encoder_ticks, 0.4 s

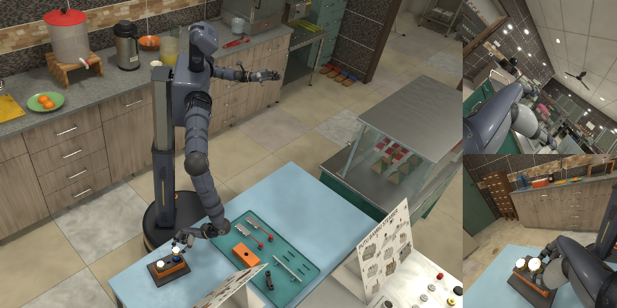R joints -21 94 -47 84 -86 80 51, 22 -664 898, -51 -53 -68, -72 69 0, 14, tips 15 26 124, 15 67 125, 7 43 65, -10 41 58, -21 39 54. L joints -32 53 17 120 23 19 109, 463 313 1170, 50 -86 8, -80 -50 -33, 96, tips 15 12 123, 21 -106 124, 4 -106 125, -13 -107 122, -28 -104 102. Torso joints 795. Base. Camera 116 -1612 2308, 7 74 -67, 100 -1 9
1808,3116,1518,2999,1068,2958,2633,14,15,26,124,15,67,125,7,43,65,-10,41,58,-21,39,54,1681,2649,2244,3415,2308,2261,3289,96,15,12,123,21,-106,124,4,-106,125,-13,-107,122,-28,-104,102,795,0,0,2048

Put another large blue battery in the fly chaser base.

1810,3109,1521,2992,1066,2962,2628,1,16,45,119,18,46,119,7,43,65,-10,42,58,-20,38,55,1681,2649,2244,3414,2308,2261,3289,96,15,12,123,21,-106,124,4,-106,125,-13,-107,122,-28,-104,102,795,0,0,2048
